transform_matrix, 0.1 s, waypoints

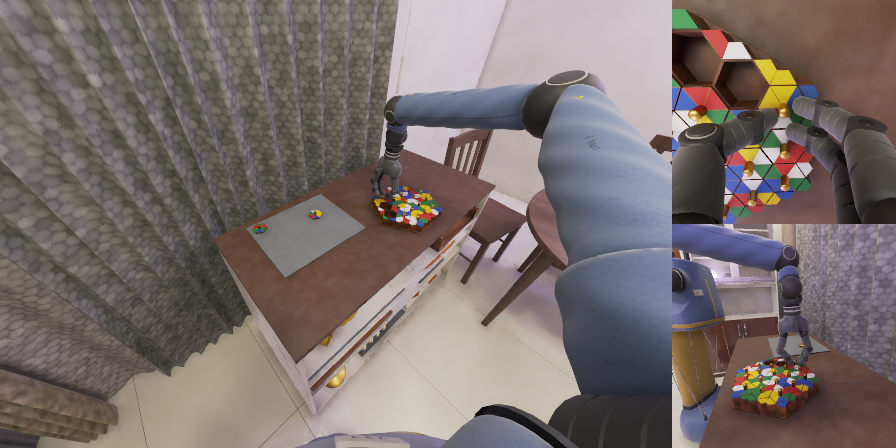R 946 -374 62, 2 5 -100, 89 46 4, 11, tips 0 -18 176, 15 18 178, -15 13 176. Base. Head -10 42. Camera 141 -21 662, 73 -13 -67, -17 -98 0
matrix: -0.457 0.889 0.020 0.946 0.889 0.456 0.047 -0.374 0.032 0.039 -0.999 0.062; gripper: 0.011; thumb: 0.000 -0.018 0.176; index: 0.015 0.018 0.178; middle: -0.015 0.013 0.176
base: 0.000 0.000 0.000
head: -0.175 0.734

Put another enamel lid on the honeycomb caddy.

matrix: -0.457 0.889 0.020 0.948 0.889 0.456 0.047 -0.364 0.033 0.040 -0.999 0.092; gripper: 0.014; thumb: 0.000 -0.019 0.176; index: 0.015 0.019 0.178; middle: -0.015 0.017 0.178
head: -0.161 0.731
